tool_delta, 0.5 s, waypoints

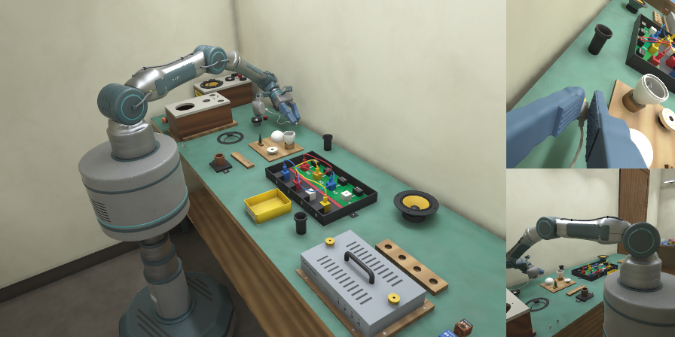R 117 711 1571, 45 55 -71, -77 -16 -61, 9. Base. Camera 784, -5 51 86, 100 10 0

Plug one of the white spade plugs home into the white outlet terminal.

R504508363494441539491
